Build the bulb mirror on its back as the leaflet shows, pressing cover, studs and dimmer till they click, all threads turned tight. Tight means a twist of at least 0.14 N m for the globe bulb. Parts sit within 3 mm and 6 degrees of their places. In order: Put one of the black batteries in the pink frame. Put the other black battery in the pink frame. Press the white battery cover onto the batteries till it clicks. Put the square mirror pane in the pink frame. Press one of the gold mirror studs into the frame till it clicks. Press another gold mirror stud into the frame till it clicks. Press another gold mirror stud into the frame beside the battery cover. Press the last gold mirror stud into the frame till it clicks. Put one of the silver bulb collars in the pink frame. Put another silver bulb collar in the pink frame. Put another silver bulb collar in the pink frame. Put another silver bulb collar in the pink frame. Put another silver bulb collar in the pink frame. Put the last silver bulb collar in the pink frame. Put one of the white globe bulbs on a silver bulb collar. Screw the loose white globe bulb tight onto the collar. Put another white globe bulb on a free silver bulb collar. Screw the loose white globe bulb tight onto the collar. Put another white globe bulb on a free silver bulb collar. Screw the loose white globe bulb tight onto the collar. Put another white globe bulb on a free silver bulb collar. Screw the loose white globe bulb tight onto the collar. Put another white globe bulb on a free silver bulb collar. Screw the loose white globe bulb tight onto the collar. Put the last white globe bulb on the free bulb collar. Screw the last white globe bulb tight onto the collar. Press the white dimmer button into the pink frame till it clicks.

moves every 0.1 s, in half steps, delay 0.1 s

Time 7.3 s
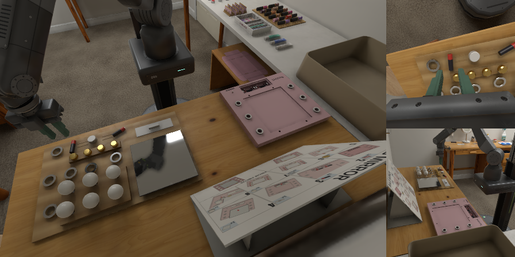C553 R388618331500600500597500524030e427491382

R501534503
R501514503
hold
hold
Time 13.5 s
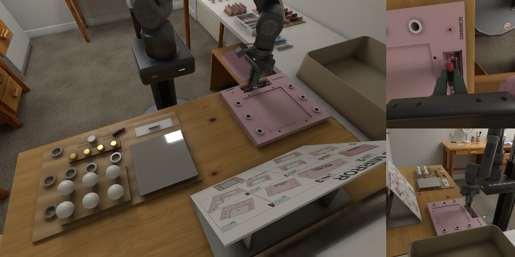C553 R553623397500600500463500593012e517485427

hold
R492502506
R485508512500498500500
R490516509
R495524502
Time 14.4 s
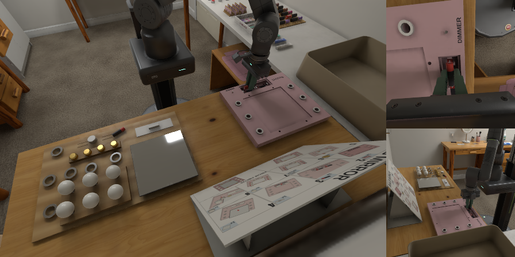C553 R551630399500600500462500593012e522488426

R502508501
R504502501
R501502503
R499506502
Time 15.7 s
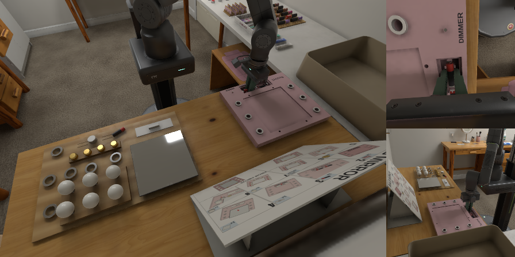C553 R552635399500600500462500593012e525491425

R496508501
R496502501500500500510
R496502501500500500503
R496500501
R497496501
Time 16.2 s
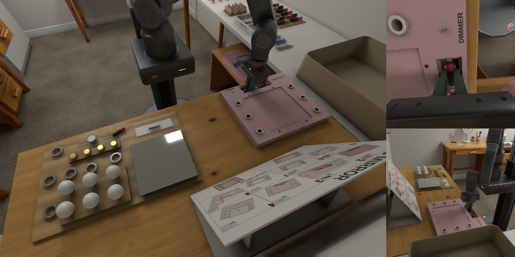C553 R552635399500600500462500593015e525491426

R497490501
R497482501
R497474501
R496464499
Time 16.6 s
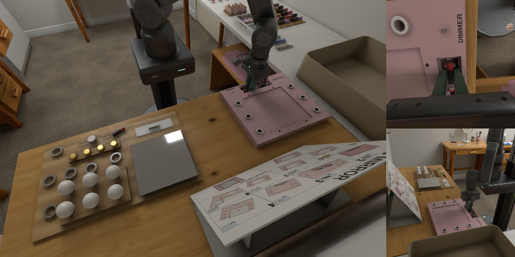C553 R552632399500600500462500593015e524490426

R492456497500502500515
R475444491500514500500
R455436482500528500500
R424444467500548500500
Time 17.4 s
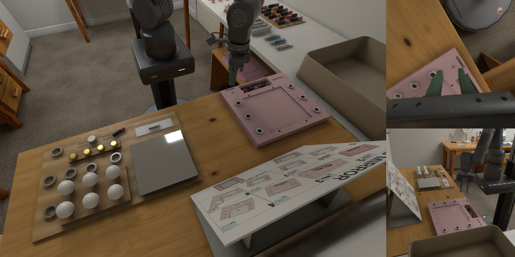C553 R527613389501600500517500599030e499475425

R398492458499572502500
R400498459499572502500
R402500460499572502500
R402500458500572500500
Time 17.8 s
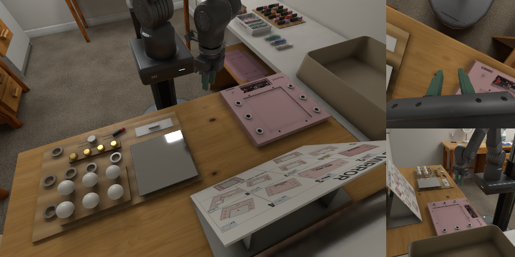C553 R505611380500600500566500575030e487471420

R402500458500574500500
R402500458499574502500
R402500458499572502500
R402500458499572502500
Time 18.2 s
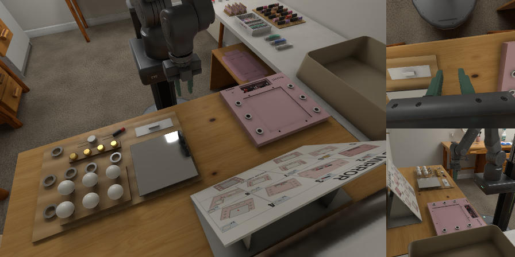C553 R483611371501600501596499528030e478471414

R402500458499572502500
R402502458499572502500
R402502458499572502500
R401504457499572502500
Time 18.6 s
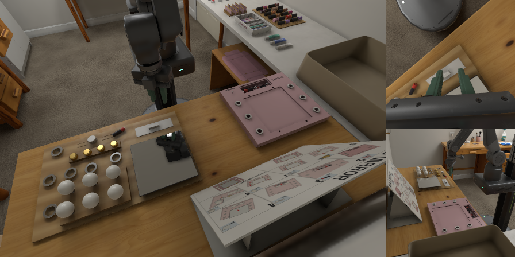C553 R462611362501600501596499474030e468472408

R397508456499570502500
R396524453499558502500
R397540454499544502500
R411548463499526502500
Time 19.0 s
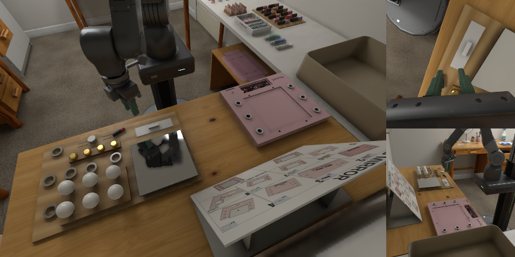C553 R439615352501600500573500432030e457475398

R431548472499512502500
R454538480
R472526488
R487512495
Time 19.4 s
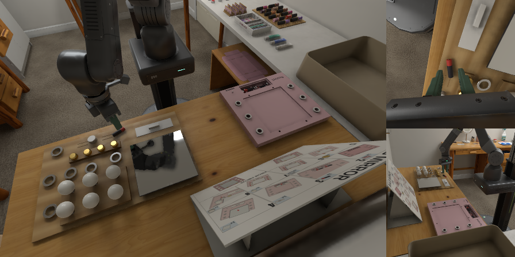C553 R426624347501600501567500426030e448483386

hold
hold
hold
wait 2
R503500503
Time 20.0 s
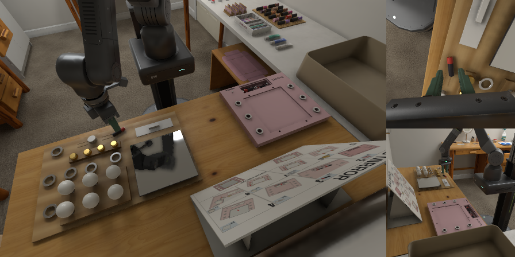C553 R425625346500600500567500426030e446485384

hold
R503498503
hold
hold
R500516500
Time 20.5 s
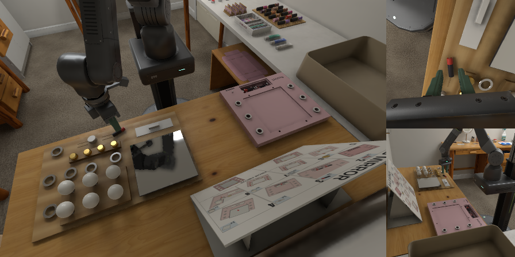C553 R425625346500600500567500426030e447485384

R500534500500498500500
R499540502500496500500
R499536502
R501524503
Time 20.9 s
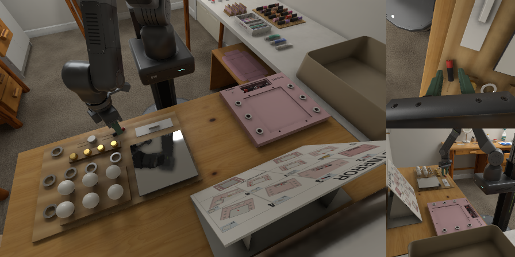C553 R425631346500600501568500427030e446489379

R501510503
hold
hold
R501498503500500500470
hold
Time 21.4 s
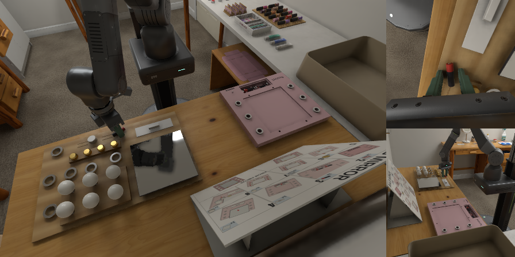C553 R425635346500600501568500427030e446491377

hold
hold
hold
hold
hold
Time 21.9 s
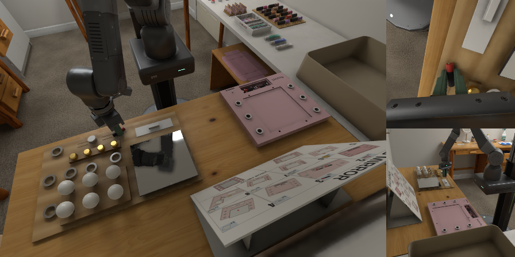C553 R425635346500600501568500427013e446491377

hold
R499482502
R503462503499498502500
R518442508500490500500
R536434517500480500500
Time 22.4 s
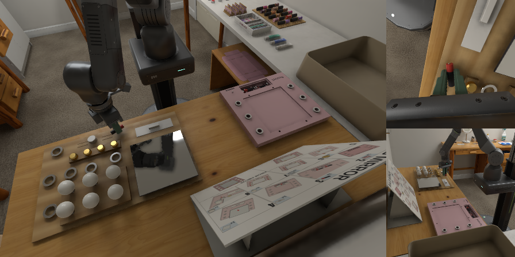C553 R426629347500600500570501428013e446488380

R569446532500462500500
R599466545500444500500
R614478550500436500500
R616484551501434498500
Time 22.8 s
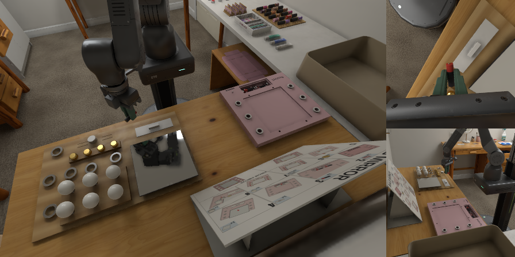C553 R443619354499600500589501455013e456479392

R616488551501432498500
R616492551501432498500
R616496551501432498500
R616500551501430498500
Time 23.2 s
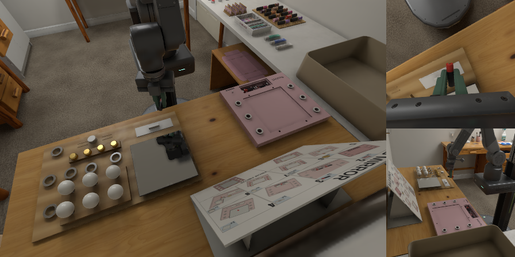C553 R468617364499600500600501505013e470475402

R618500551501430498500
R618500551501430498500
R616500551501430498500
R616500551501430498500
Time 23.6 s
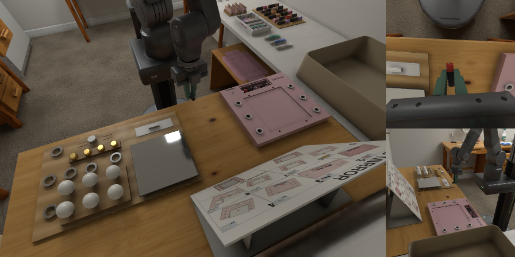C553 R494617375499600500583501555013e484474411

R618500551501430498500
R618500551501430498500
R616500549501430498500
R616500549501430498500
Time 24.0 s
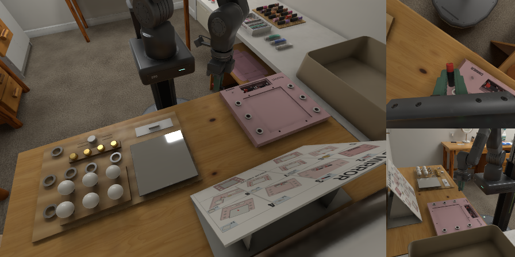C553 R520617386500600499543501590013e496475420

R618500549502430501500
R618500549502430501500
R615502548501432498500
R609506546501438498500
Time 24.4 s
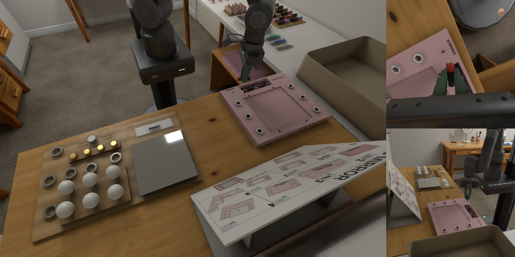C553 R546617397499600500491500600013e508479428

R592516540501456498500
R572526531501474498500
R546526520501488498500
R528520512
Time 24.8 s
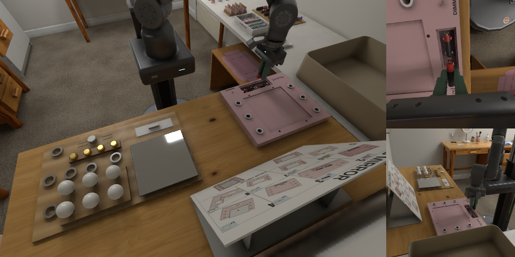C553 R564621405500600500463500593013e519485432

R511510504
R502502501
hold
hold
hold
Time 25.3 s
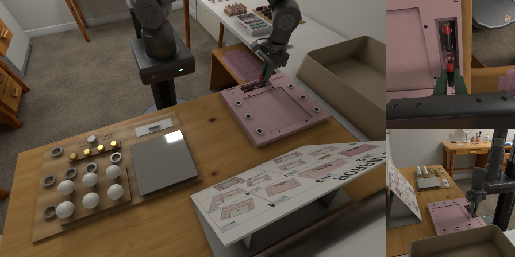C553 R567623406500600500462500593013e523488433

hold
hold
R494498498
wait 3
R497514501
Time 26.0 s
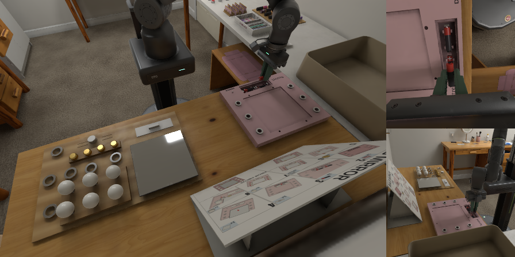C553 R567623405500600500462500593013e523488433

R496528501
R496532499
R496532499
R496526499
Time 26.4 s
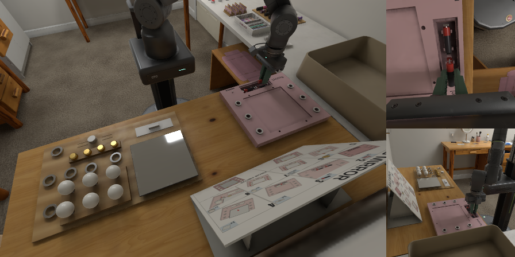C553 R566628405500600500462500593013e526491432

R498516499
R501508503
R503502503
R501502503
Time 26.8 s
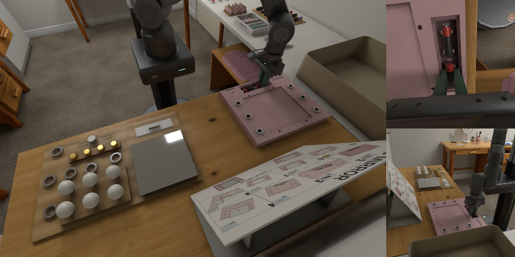C553 R567633405500600500462500593013e529493431

R499506502
R497510501
R498514499
R498514499
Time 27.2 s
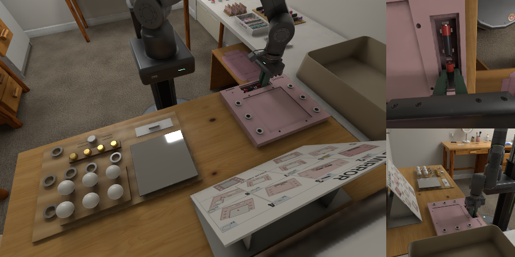C553 R567633405500600500462500593013e529494431

R498516499
R497518501
R497516501
hold
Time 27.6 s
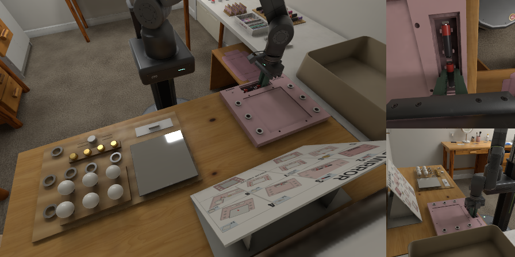C553 R567635405500600500462500593013e530495431

R497516501
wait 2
R497508501
R497502501500500500510
R497500501500500500503
hold
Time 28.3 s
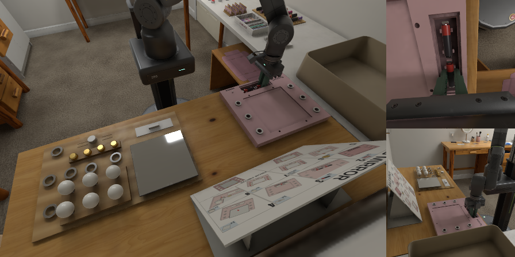C553 R567635405500600499462501593013e530495431

R497496501
R498490499
R498482499
R498472499
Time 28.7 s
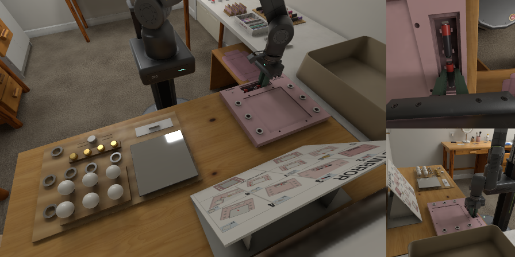C553 R567634405500600500462500593015e530494431

R496462501
R494454500500500500515
R479444493
R460436482
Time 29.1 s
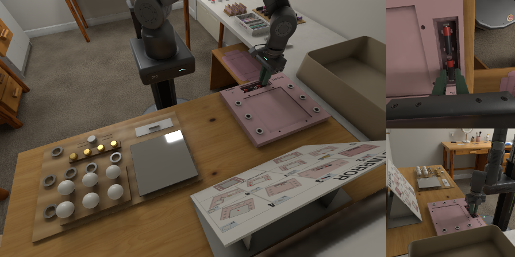C553 R566627405500600499462501593016e525490432

R431442466
R408456455
R395466449
R389472447500502500500
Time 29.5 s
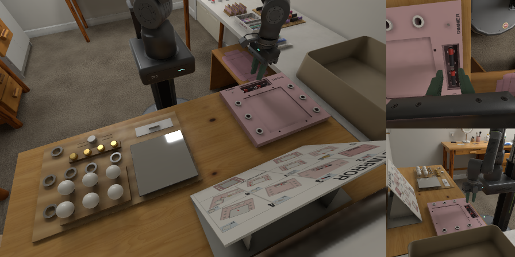C553 R552615398500600500462500593030e511480430

R388482444
R388490444
R388494444
R386498446499502502500
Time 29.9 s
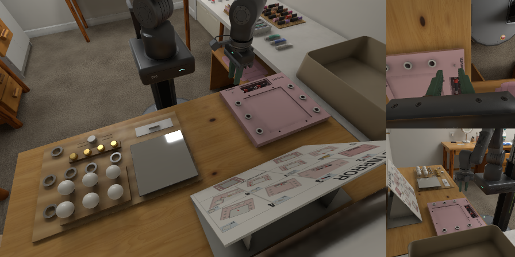C553 R528611386501600500463500593030e496474424

R386500446
R386500444
R386500444
R388502444
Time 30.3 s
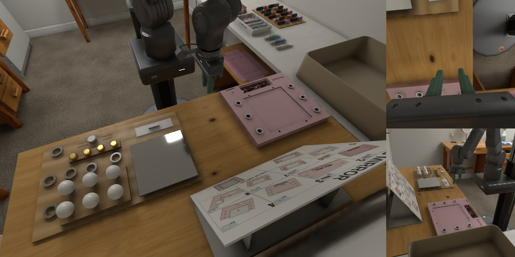C553 R503610375501600500464500593030e485472418

R388506444499502502500
R388514444
R394528446
R401540449
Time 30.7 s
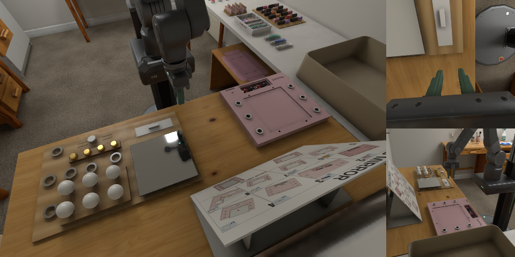C553 R479612363501600501465500594030e475473408

R417546459
R437544468
R457536479
R473524486
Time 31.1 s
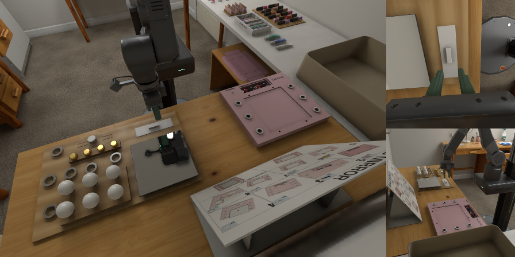C553 R460621354501600500465500594030e468479393

R487510494
hold
R499500502
hold
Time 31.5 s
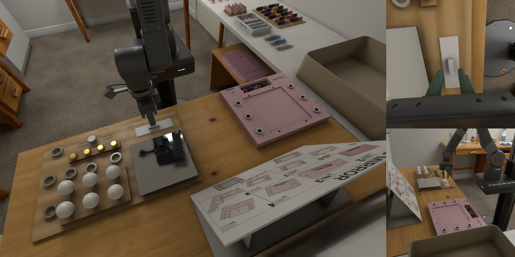C553 R457624352500600500465500594030e466481389

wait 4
R503500503
hold
R501498503
hold
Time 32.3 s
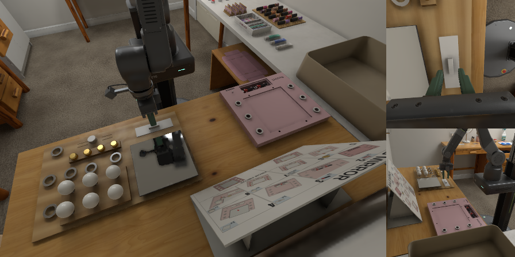C553 R457625352500600500465500594030e467482389

hold
R499516502
R499534502500502500500
R497542501
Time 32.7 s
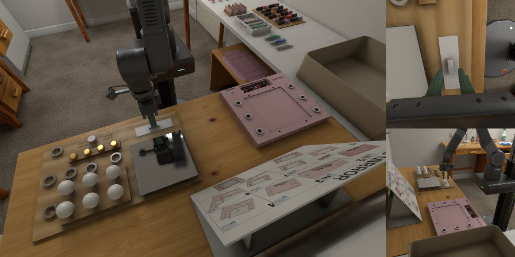C553 R457627352500600500465500594030e467482388

R497538501
R499524502
R499508502
hold
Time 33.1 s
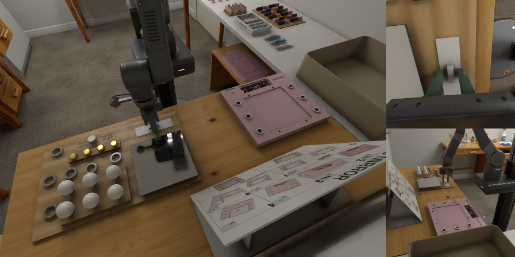C553 R457634352500600500465500594030e468488381

R499500502
R501500503500502500470
hold
hold
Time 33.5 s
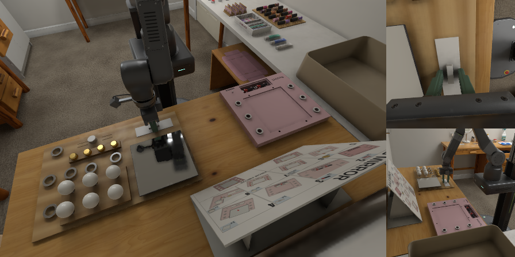C553 R457634352500600500466500594030e468488381

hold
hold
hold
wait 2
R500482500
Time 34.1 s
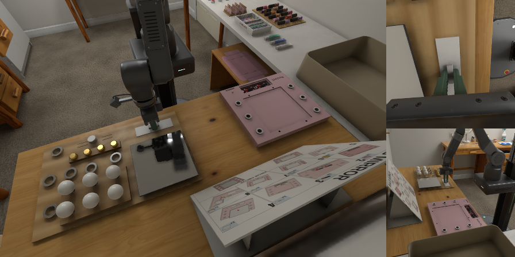C553 R457634352500600500466500594011e468488381

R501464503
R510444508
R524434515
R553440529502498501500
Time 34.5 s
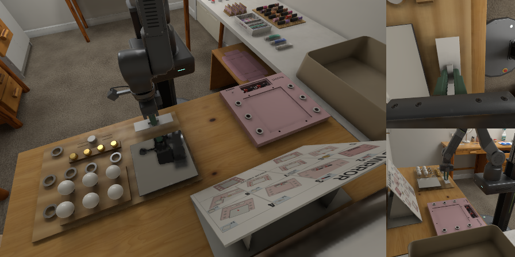C553 R458625353500600500466500594011e467483387

R582456543
R599468551504498499500
R604474553
R606482556504500499500
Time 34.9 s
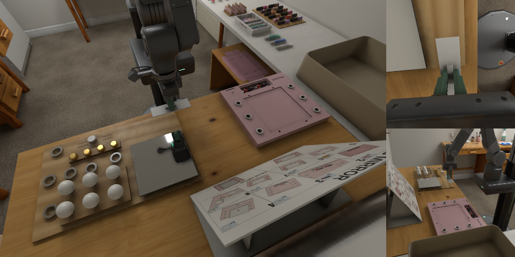C553 R477616362499600502465498594011e475475402

R606488556504500499500
R606494554507498498500
R606498554
R606500554505498498500
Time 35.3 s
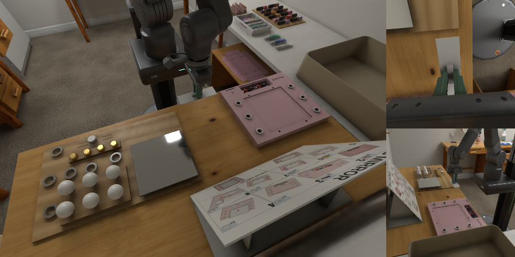C553 R500613373499600505464495593011e485474412

R608500554506498500500
R608500554506500500500
R606500554505500498500
R606500554505498498500
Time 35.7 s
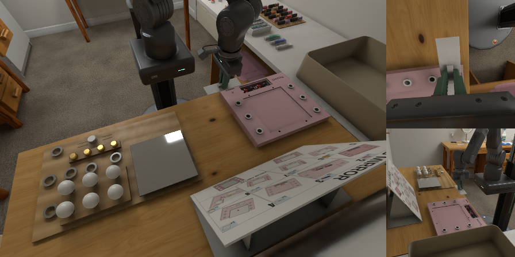C553 R524613385498600509464491593011e496475419

R606504554504498499500
R601514550504498499500
R594526547504500499500
R577534539
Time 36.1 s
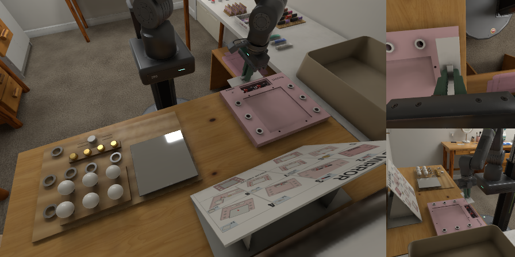C553 R547615396498599512462489592011e507479424

R560538529
R538530518
R524520510501500498500
R510510508
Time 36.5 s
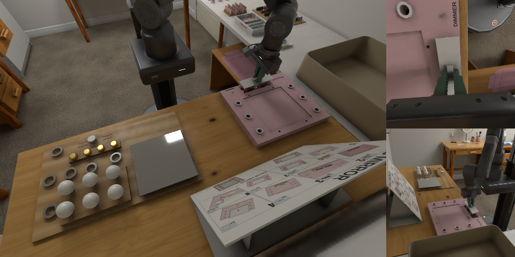C553 R559623402498599512463488592011e519486426

hold
hold
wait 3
R496498499
hold
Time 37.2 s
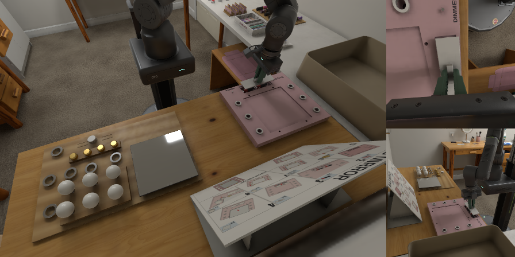C553 R560624403499599512462488592011e520487426

R496498499
hold
hold
R499506502
R499514502
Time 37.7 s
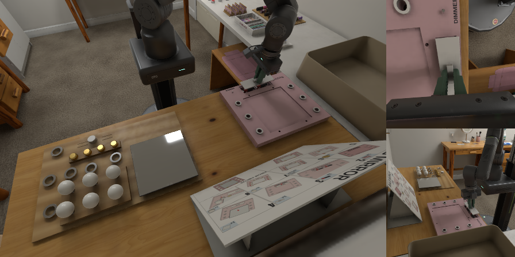C553 R559623402499599512462488592011e520487426

R499518502
R499516502
R499512502
R497510501
